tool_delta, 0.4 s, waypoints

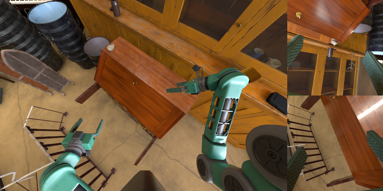R 177 499 244, -64 73 24, 71 43 55, 104. L -287 540 56, 0 58 81, -100 -8 5, 104. Base. Head -42 69. Camera 1793, 0 93 36, 100 0 0

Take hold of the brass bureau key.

R500500500 L500500500 B488565386
